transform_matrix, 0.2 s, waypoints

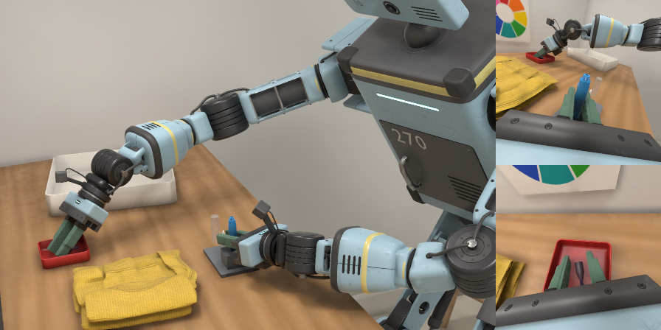R 791 -404 20, 72 5 -69, 6 -100 -1, 30. L 532 -139 61, 19 -97 -13, -98 -20 0, 14. Base. Camera 1291 1120 739, -51 -79 -34, -82 56 -6
right matrix: 0.693 0.060 0.719 0.791 0.037 -0.998 0.047 -0.404 0.720 -0.006 -0.694 0.020; gripper: 0.030
left matrix: 0.027 -0.981 0.193 0.532 -0.127 -0.195 -0.973 -0.139 0.992 0.002 -0.129 0.061; gripper: 0.014
base: 0.000 0.000 0.000

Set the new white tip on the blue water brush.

right matrix: 0.699 0.069 0.711 0.788 0.049 -0.998 0.048 -0.404 0.713 0.001 -0.701 0.034
left matrix: 0.028 -0.980 0.195 0.532 -0.127 -0.197 -0.972 -0.139 0.992 0.002 -0.130 0.061; gripper: 0.000
